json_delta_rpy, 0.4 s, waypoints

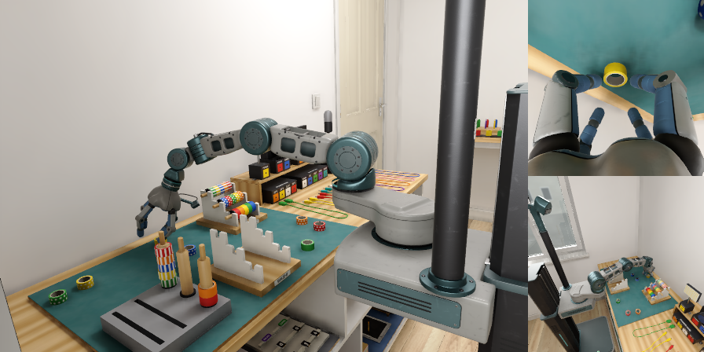R 816 174 838, 31 34 -89, -10 94 33, 71, tips 0 -45 157, 45 0 158, 0 45 157, -44 0 157. Base. Camera -181 799 1294, 61 -75 -26, -78 -62 -7

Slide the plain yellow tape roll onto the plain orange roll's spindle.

{"arm": {"position": {"x": 0.2, "y": 0.3, "z": -14.9}, "rotation": {"roll": 0.0, "pitch": -0.1, "yaw": -0.1}, "thumb": {"thumb_x": 0.0, "thumb_y": -0.1, "thumb_z": 0.0}, "index": {"index_x": 0.3, "index_y": 0.0, "index_z": 0.0}, "middle": {"middle_x": 0.0, "middle_y": 0.2, "middle_z": 0.0}, "ring": {"ring_x": -0.2, "ring_y": 0.0, "ring_z": 0.0}}, "base": {"forward": -0.1, "left": 0.0, "turn_left": 0.0}}
